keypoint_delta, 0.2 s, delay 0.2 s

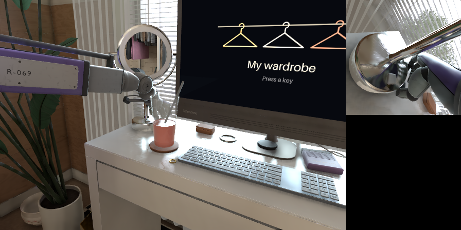R -41 323 882, 26 96 -5, 27 -2 96, 11, tips 14 26 105, 18 68 105, 6 36 87, -9 32 78, -18 32 70. Camera 335, 1 30 95, 100 -2 0

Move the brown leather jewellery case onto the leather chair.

R524495505497499469517498520t502478516i497525517m500500499r500499501l501500499
